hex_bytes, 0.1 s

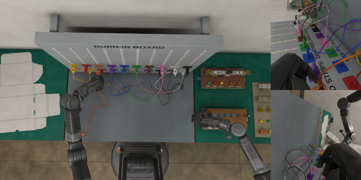R 355 1113 23, -33 59 74, -91 0 -41, 16, tips 17 25 106, 17 69 108, 7 44 74, -10 40 66, -21 39 60. L -199 1083 213, 0 59 81, -100 -1 1, 4, tips 18 -34 124, 15 -61 125, 7 -45 62, -10 -43 56, -22 -42 51. Base. Camera 1275, 1 99 13, 100 -1 0

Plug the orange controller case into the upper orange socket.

800800800800800800D428008008008008008008008008008008008008008008008007FC824800800800FFF800800800800800800800800800800800800800800800800800800
